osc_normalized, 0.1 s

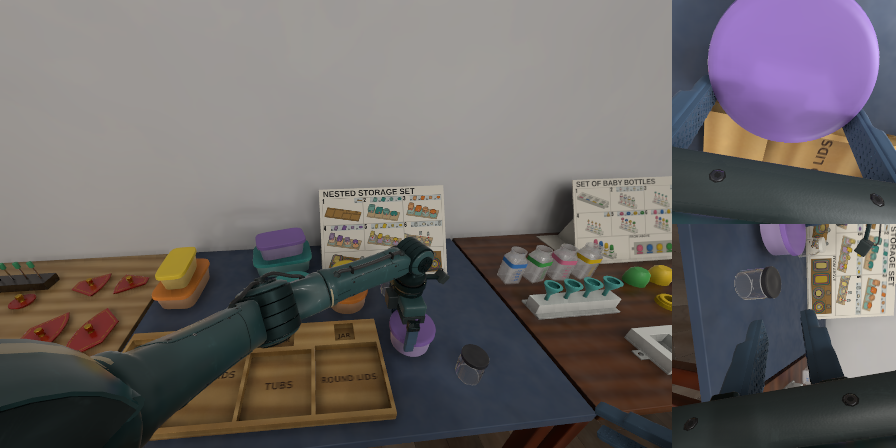R 438 -218 191, 52 74 -43, 25 35 90, 27. L 574 90 76, -1 -1 -100, -86 -51 1, 99. Base. Head 26 30. Camera 111 39 615, 78 38 -50, 44 -90 0

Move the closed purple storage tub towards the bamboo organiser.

[0.000, 0.000, 0.000, 0.000, 0.000, 0.000, 0.50, 0.000, 0.000, -0.037, 0.004, -0.005, 0.000, -0.65, 0.000, 0.000, 0.000, 0.000, 0.000]
